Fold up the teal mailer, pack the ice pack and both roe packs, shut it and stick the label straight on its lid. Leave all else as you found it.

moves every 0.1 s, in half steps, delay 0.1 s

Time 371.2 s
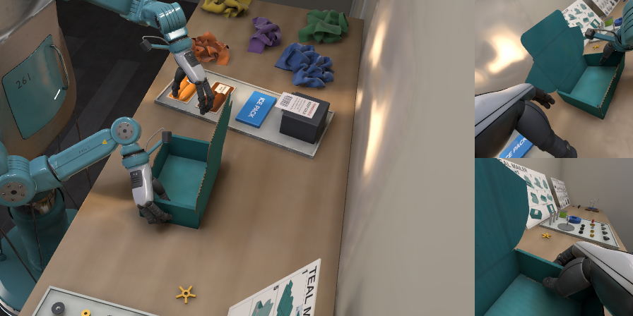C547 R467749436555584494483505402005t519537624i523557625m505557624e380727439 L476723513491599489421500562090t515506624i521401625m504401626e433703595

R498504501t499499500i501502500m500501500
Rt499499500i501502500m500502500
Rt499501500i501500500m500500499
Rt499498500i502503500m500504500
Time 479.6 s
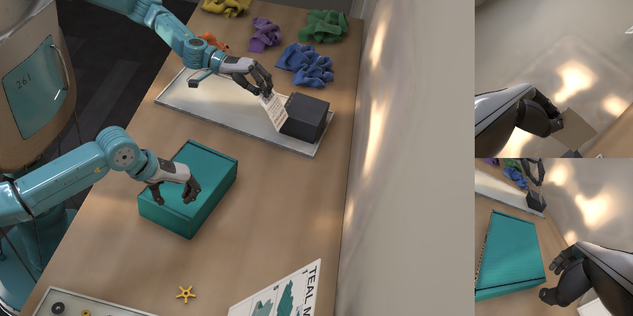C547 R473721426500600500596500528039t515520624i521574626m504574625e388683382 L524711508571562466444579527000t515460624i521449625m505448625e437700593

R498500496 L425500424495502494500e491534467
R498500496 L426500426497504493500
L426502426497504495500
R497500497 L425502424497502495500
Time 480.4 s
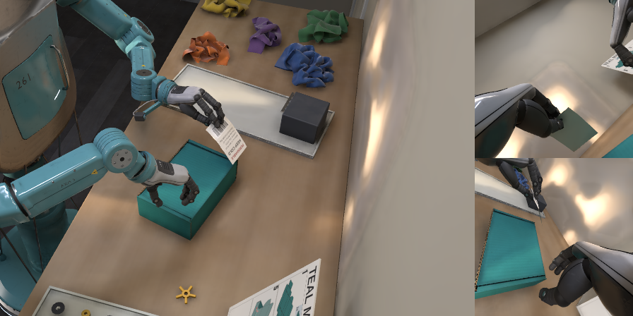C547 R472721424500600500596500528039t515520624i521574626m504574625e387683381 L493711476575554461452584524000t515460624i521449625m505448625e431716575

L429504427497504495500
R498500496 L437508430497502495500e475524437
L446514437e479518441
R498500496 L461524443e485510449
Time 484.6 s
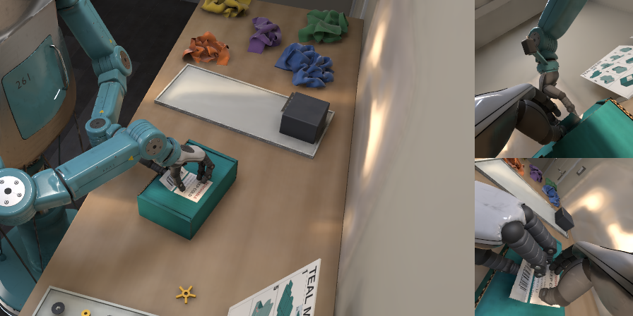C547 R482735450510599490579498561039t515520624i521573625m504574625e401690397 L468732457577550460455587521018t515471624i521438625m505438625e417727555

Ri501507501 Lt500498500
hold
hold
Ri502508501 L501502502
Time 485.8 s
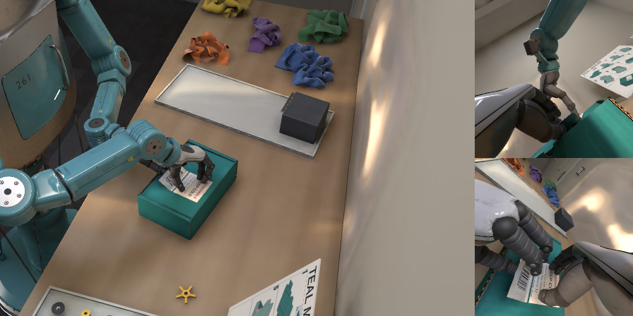C547 R482735450510599490579498561042t515517624i522574626m504574625e401690397 L467733457577550460455587521017t516470625i521438625m505438625e417727556

Rt500502500 L493498503
L491498504t499499499
Ri500509500 L491498504
L495500503
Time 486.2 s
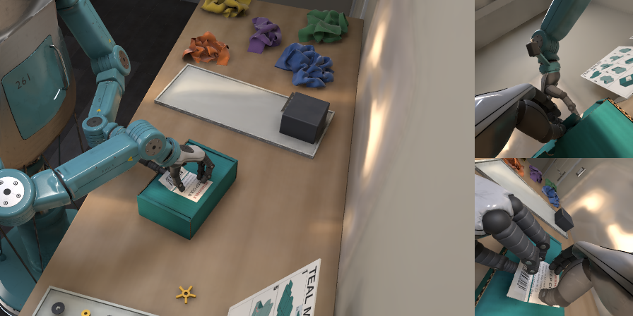C547 R481735450510599490579498561041t515519624i521574626m504574625e401690397 L466732458577550460455587521016t515469624i521438625m505438625e416728556

L498502501t500499500
L498502501
L499500503
Ri501507501 L497500503
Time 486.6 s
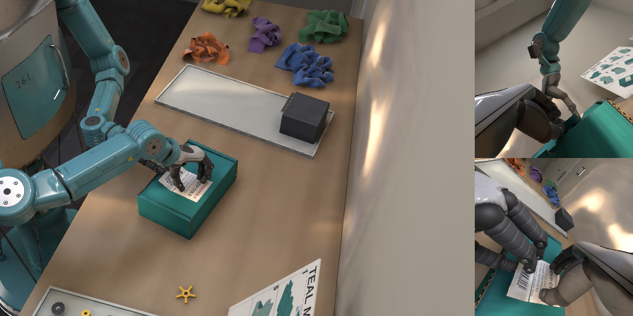C547 R481735450510599490579498561041t515519624i521575625m504574625e401690397 L465732459577550460455587521015t515468624i521438625m505438625e415728557

L497502503
Rt501501500 L496502502
L499502503
L499500503
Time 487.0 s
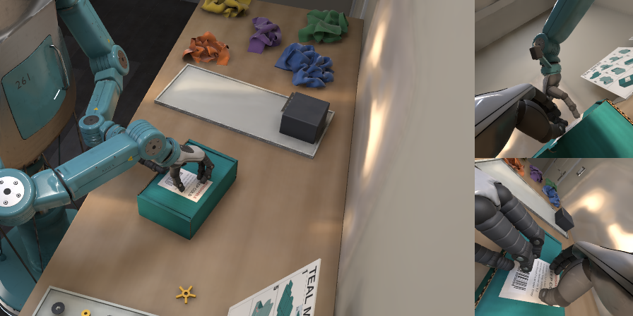C547 R481735450510599490579498561041t515519624i521575625m504574625e401690397 L464732459577550460455587521015t515468624i521438625m505438625e415728558

Ri500506501 L497500503
L495502504
L494502505
L491502504
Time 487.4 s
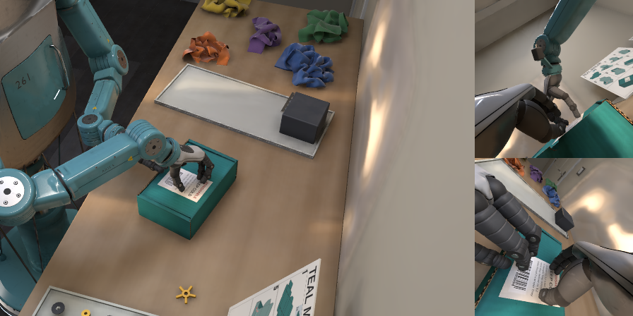C547 R481735450510599490579498561041t515519624i521575625m504574625e401690397 L462732460577550460455587521015t515468624i521438625m505438625e414729559

L491500504
Ri501506502
L501502502
hold
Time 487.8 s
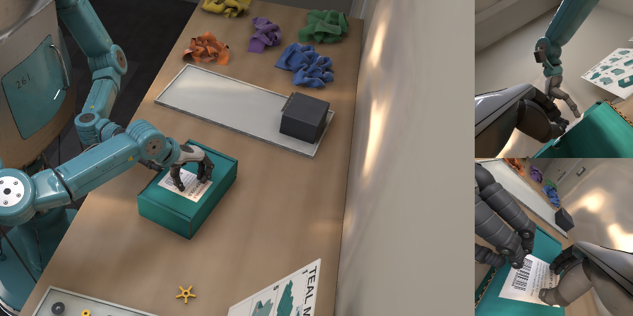C547 R481735450510599490579498561040t515520624i521574626m504574625e401690397 L461732461577550460455587521015t515468624i521438625m505438625e413729559

Ri501506501
hold
R497512499e502494499 L508490518
R494496501497498503500i501507500 L519468551e518488549
R482488508497490503500 L528456566t500503500i500497500m500497500e525482563
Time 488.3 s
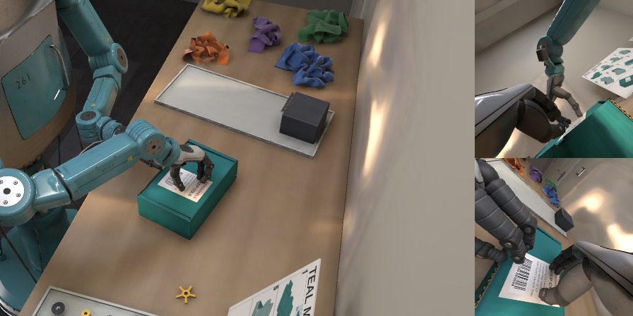C547 R481734450509599490579499562041t516520624i521577627m504574625e401689396 L462729466577550460455587521015t515468624i521438625m505438625e415728564

R466484518498480501500i500502499 L533460557e523478555
R454486524498474501500i499496499 L535468543t500505500i500495500m500496500e521480541
R449494524498470501500i499494499 L538474535e521480532
R459504521501476502500t500499500 L539476533t500505500i500495500m500495500
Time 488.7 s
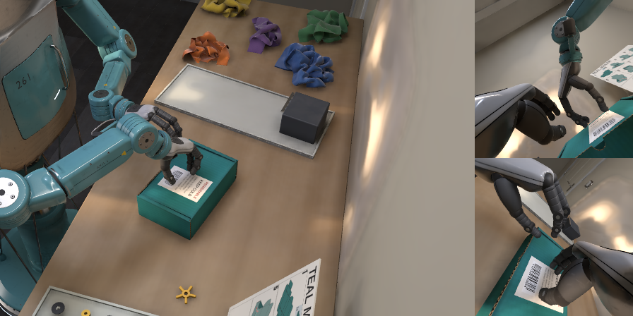C547 R474732454511599490569500572041t516520624i521578626m504574625e399688394 L469723475577550460455587521022t515472624i521434625m505435625e419724573

R475514514501486502500 L537476532i500497500
R487522506 L534476531t500505500i500495500m500495500
R495524503 L536476530
R498520501 L535478528503502501500t500505500i500495500m500495500
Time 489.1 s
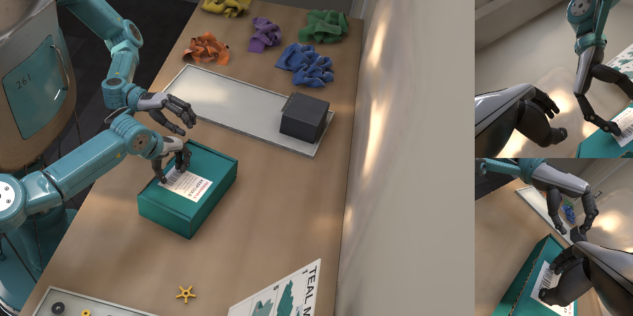C547 R469735457511599491562500579040t515519624i521574625m504574625e397689393 L476717482577550460455587521032t515477624i521430625m505429625e422720579

L533480524504506505500
L534482522505510506500t500505500i500496500m500495500
Ri501501501 L533482520506512508500i500497500
Rt500503500i501500500 L533482520506512508500t500505500i500495500m500496500e530456532
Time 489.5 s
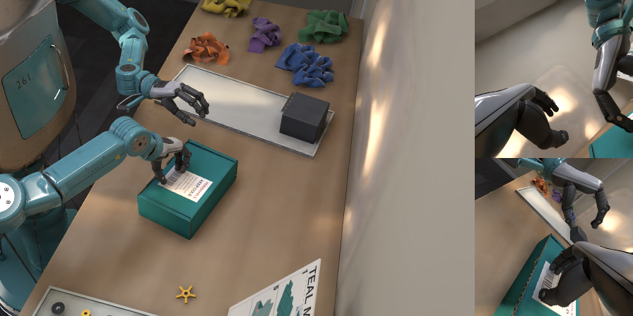C547 R469735457512599492562499578040t515519624i521573625m504574625e397690393 L484713487572555457453584527043t515482624i521424625m504424625e428712587

Rt500507499i500497500m500498500 L533482518505510506500e528454531
Rt500509499i500496500m500497500 L533484518505510506500t501505500i500495500m500496500e524456528
Rt500508499 L533484518506512508500m500496500e522456527
Rt500502500i500498500m500499500 L526486514505510506500
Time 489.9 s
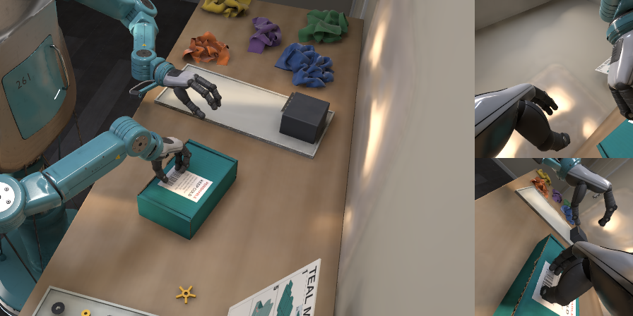C547 R469735457512599492562499578031t515526623i520572625m504572625e397690393 L491709491565560454451580534053t515487624i521419625m504419625e433703594

Rt500493501i501503500m500502500
hold
Rt500493501i501504501
Rt500493501
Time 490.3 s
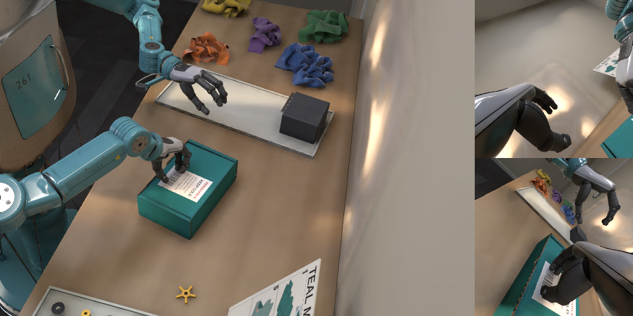C547 R469735457512599492562499578035t515523624i521573625m504574625e397690393 L492708492563561453451579536055t515488624i521418625m504418625e434701595

R498506496t500491501i501505501m500503500 Lt500503500i500498500m500498500
R495482489499502503500t500486500i501512501m500508500 Lt500508500i500492500m500493500
R491456480499506503500t500480499i501520500m500513500
R485448463503520501500t500487499i500515499m500513500
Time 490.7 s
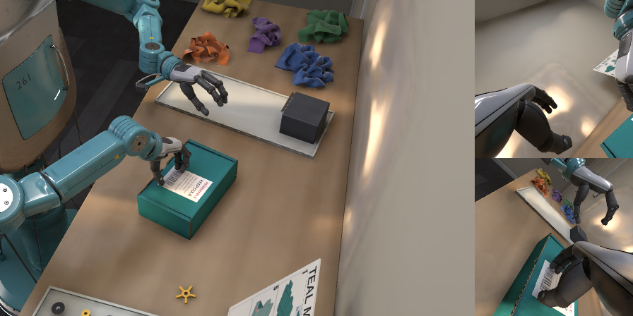C547 R468733456511599492563500578052t515512625i522581626m504579625e397689392 L492709492563561453450579536063t515492624i521414626m504414625e434701595

R476460443505532502500t500495500i499506499m500508500
R473472433506536504500i499499500
R473478433506538504500
R474482435504538505500
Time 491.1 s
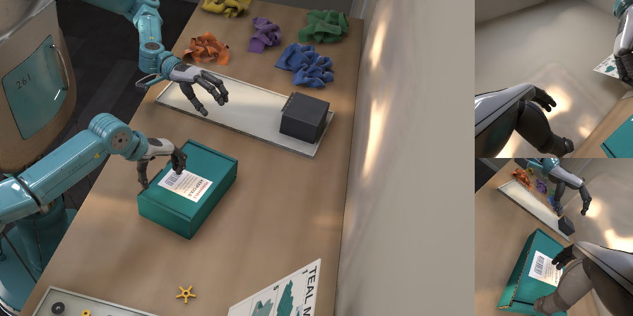C547 R463725444507600493579498562071t515504624i521590625m504589625e390686384 L492708492563561453451579536070t515495624i522411625m504411625e434701595

R474482435503538503500
R473482433505538502500
R473482433506538504500e453480469
R473482433506540504500e454476473
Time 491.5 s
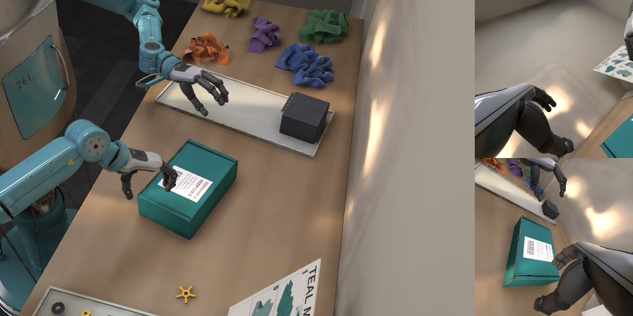C547 R457721430504600496593498537070t515504624i521590625m504589625e379684377 L492708492563561453451579536070t515496624i522411625m504411625e434701595

R474482435504538505500
R472484436504538505500
R474484439506536504500
R484490461503522501500
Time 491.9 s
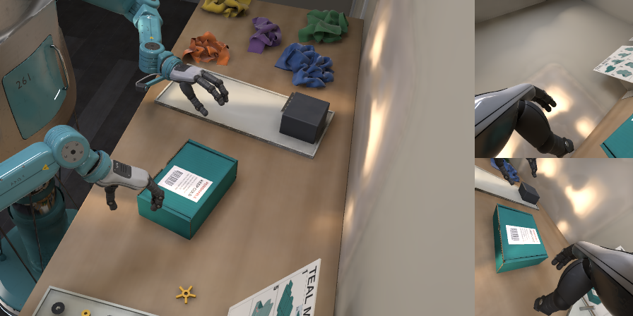C547 R451717416500600499600500510070t515504624i521590625m504589625e370679372 L492708492563561453451579536070t515496624i522411625m504411625e434701595

R495496485500508500500
hold
hold
R500500500
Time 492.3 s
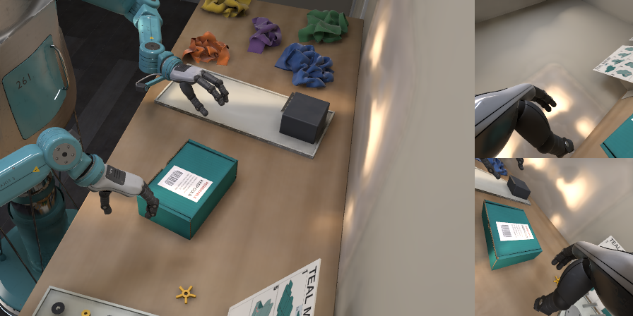C547 R450716413500600500600500503070t515504624i521590625m504589625e366678370 L492708492563561453450579536070t515496624i522411625m504411625e434701595

hold
hold
hold
hold
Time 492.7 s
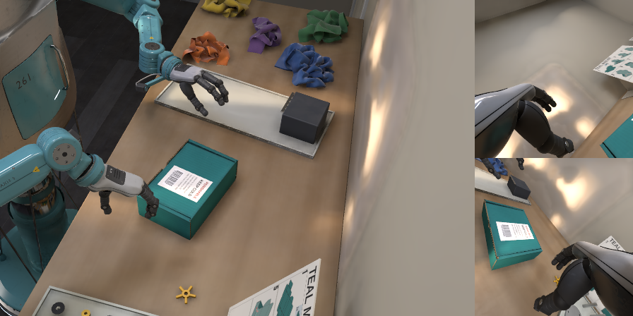C547 R450716413500600500600500503070t515504624i521590625m504589625e366678371 L492708492564561453450579536070t515496624i522411625m504411625e434701595

hold
hold
hold
hold
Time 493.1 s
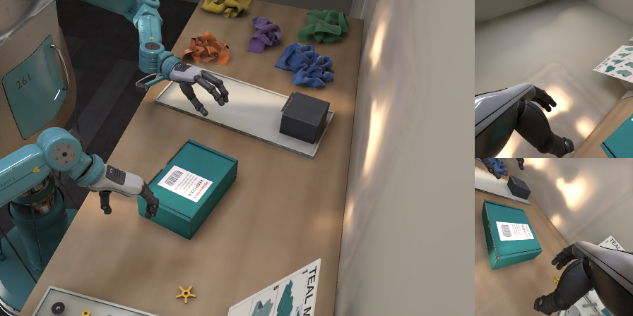C547 R450716413500600500600500503070t515504624i521590625m504589625e366678371 L492708492564561453450579536070t515496624i522411625m504411625e434701595

done
